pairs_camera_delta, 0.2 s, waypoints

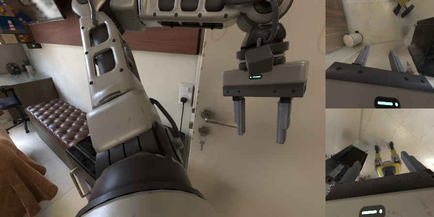R 293 45 1, 0 88 47, 17 47 -87, 110. L 184 44 260, 16 95 25, -65 -8 75, 53. Camera 1342, 0 -88 -47

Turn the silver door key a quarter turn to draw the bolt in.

R: position x=+0 y=+0 z=+0 | L: position x=+33 y=+25 z=+19 rotation rx=-7.5 ry=-10.7 rz=-10.8 grip=-5
